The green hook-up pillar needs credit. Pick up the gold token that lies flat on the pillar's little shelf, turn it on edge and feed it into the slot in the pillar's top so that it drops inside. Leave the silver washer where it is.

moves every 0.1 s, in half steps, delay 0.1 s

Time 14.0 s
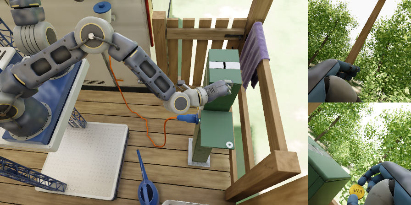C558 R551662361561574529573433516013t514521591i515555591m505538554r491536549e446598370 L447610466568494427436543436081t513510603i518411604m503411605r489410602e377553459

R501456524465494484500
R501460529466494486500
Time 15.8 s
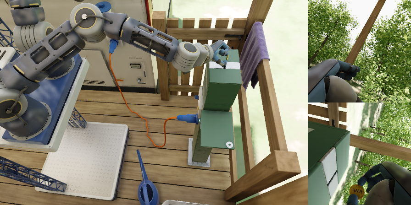C558 R555651388579559487525488596013t514521591i515555591m505538554r491536548e438603389 L447610466568494427436543436081t513510603i518411604m503411605r489410602e377553459

R499500507484484499500
R497498504491492500500
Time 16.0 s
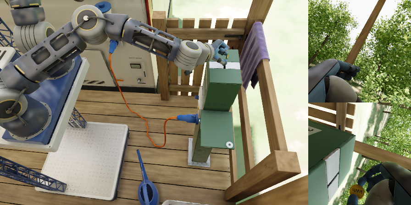C558 R555652390581558489516496599013t514521591i515555591m505538554r491536548e439604388 L447610466568494427436543436081t513510603i518411604m503411605r489410602e377553459

hold
hold
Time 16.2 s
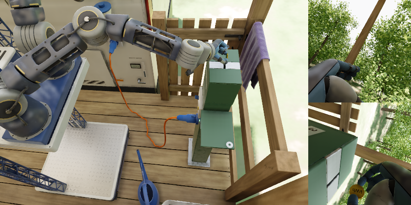C558 R555652390581557489513500599013t514521591i515555591m505538554r491536548e439605388 L447610466568494427436543436081t513510603i518411604m503411605r489410602e377553459

hold
R499514498
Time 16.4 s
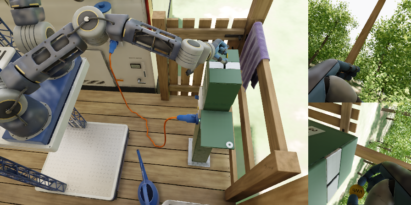C558 R555652390581557489513500599013t514521591i515555591m505538554r491536548e439605388 L447610466568494427436543436081t513510603i518411604m503411605r489410602e377553459

R501528497
R501530497
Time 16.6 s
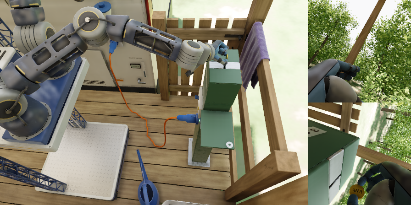C558 R555654390581557489513500599013t514521591i515555591m505538554r491536548e439605388 L447610466568494427436543436081t513510603i518411604m503411605r489410602e377553459

R499522498
R497518499
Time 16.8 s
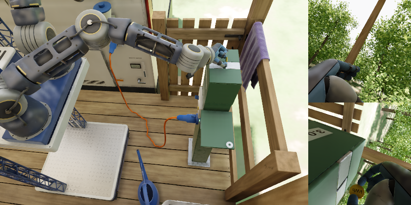C558 R556657390581557489513500599013t514521591i515555591m505538554r491536548e440607388 L447610466568494427436543436081t513510603i518411604m503411605r489410602e377553459

R497516499
R497512499
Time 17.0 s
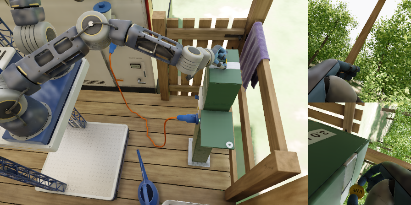C558 R556659390581557489513500599013t514521591i515555591m505538554r491536548e440609388 L447610466568494427436543436081t513510603i518411604m503411605r489410602e377553459

R497508499
R497506499
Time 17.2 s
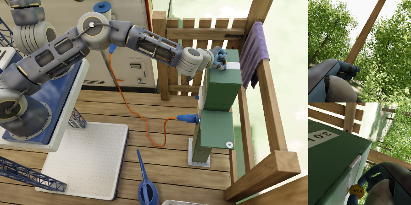C558 R556661390581557489513500599013t514521591i515555591m505538554r491536548e440610388 L447610466568494427436543436081t513510603i518411604m503411605r489410602e377553459

R497504499
hold
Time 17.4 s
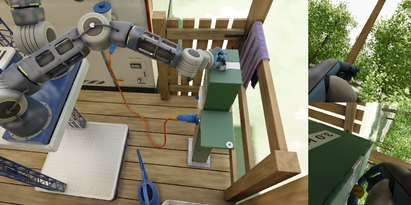C558 R556662390581557489513500599013t514521591i515555591m505538554r491536548e441610388 L447610466568494427436543436081t513510603i518411604m503411605r489410602e377553459

hold
R497498499
hold
Ri500497499
Rt500501500i500499500
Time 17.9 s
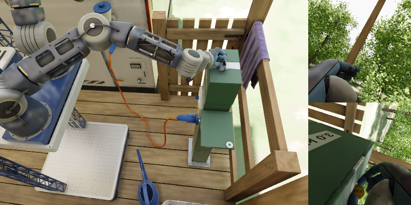C558 R556662390581557489513500599013t514521591i515555591m505538554r491536548e441610388 L447610466568494427436543436081t513510603i518411604m503411605r489410602e377553459

Rt500499500i500501500
Rt500496500i500503500
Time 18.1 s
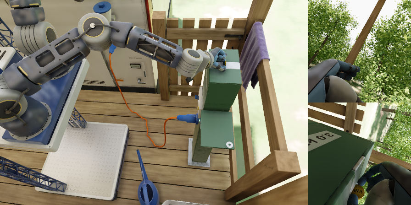C558 R556662390581557489513500599013t514521591i514556592m505538554r491536548e441610388 L447610466568494427436543436081t513510603i518411604m503411605r489410602e377553459

Rt499494501i499506500
Rt498487503i498516504m500499504r500499503
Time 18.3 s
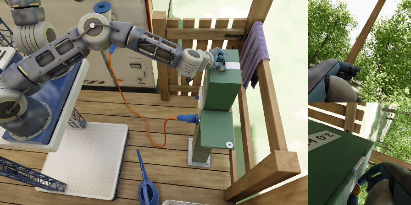C558 R556662390581557489513500599014t514520591i515556592m505538554r491536548e441610388 L447610466568494427436543436081t513510603i518411604m503411605r489410602e377553459

Rt498484507i498518507m500500505r500498505
Rm500500505r500498505
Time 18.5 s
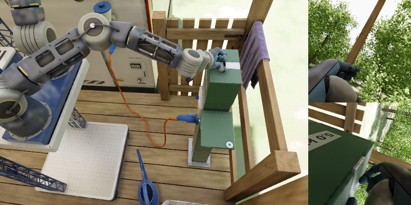C558 R556662390581557489513500599023t513515592i514562593m505537555r491535548e441610388 L447610466568494427436543436081t513510603i518411604m503411605r489410602e377553459

Rt500490505m500500504r500499504
R497498499500502500500t501494502i500502501m500499503r500500503
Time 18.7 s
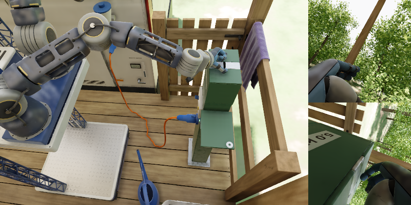C558 R556662390581557489513500599038t511505597i512575598m505537559r491534552e440610388 L447610466568494427436543436081t513510603i518411604m503411605r489410602e377553459

Rt502495501
Rt501497501
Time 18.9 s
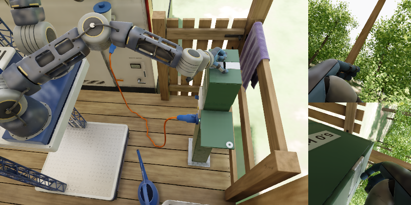C558 R556662390581557489513500599043t510501599i512576599m505537561r491533554e440610388 L447610466568494427436543436081t513510603i518411604m503411605r489410602e377553459

Rt502499501m500500501
Rt503500500i501500501
R496496497t504501500
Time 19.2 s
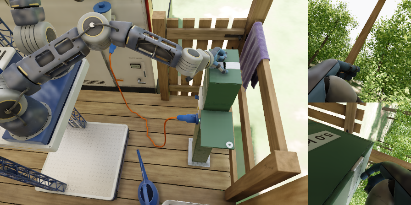C558 R556662390581557489514500599045t510499600i512577599m505536562r491534555e440610388 L447610466568494427436543436081t513510603i518411604m503411605r489410602e377553459

R496486497t504502499
R489472497t504502499
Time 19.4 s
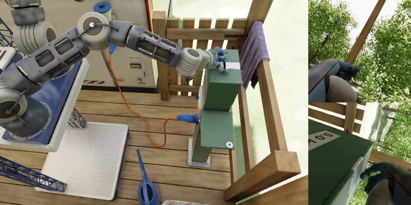C558 R556661390581557489514500599044t512500599i513577600m505536562r491534555e440610388 L447610466568494427436543436081t513510603i518411604m503411605r489410602e377553459

R471454492t501502499
R450448490t499501500
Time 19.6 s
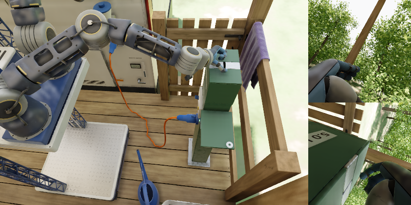C558 R555659390581557489514500599043t514501599i513577600m505536562r491534555e439608388 L447610466568494427436543436081t513510603i518411604m503411605r489410602e377553459

R429456485t498501500e454450537
R413468480
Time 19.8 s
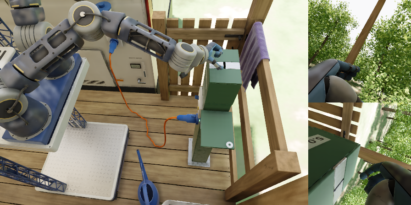C558 R548652388581557489514500599042t514502598i513577600m505536562r491534555e436602391 L447610466568494427436543436081t513510603i518411604m503411605r489410602e377553459

R405480477e445470546
R405490477e445502555
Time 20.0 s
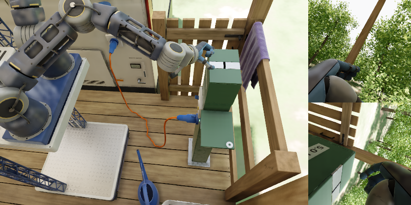C558 R538650386581557489514500599042t513502598i513577600m505536562r491534555e430597396 L447610466568494427436543436081t513510603i518411604m503411605r489410602e377553459

R416496480e452520552
R428498483e461524542
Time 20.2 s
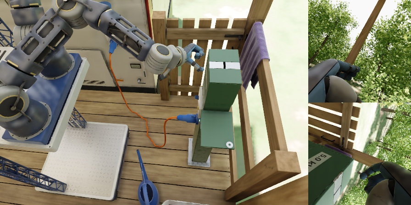C558 R529649384581557489514500599042t513502598i513577600m505536562r491534555e424596402 L447610466568494427436543436081t513510603i518411604m503411605r489410602e377553459

R445498485e470526533
R459500490
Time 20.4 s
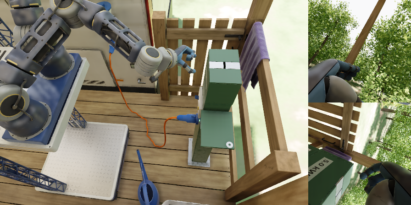C558 R522649382581557489514500599042t513502598i513577600m505536562r491534555e419599406 L447610466568494427436543436081t513510603i518411604m503411605r489410602e377553459

R478500493
R492498497
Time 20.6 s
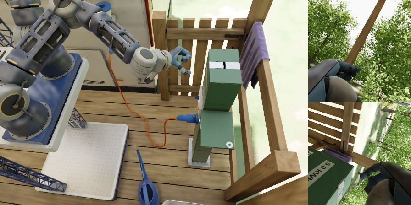C558 R518649381581557489514500599042t513502598i513577600m505536562r491534555e417601409 L447610466568494427436543436081t513510603i518411604m503411605r489410602e377553459

hold
hold
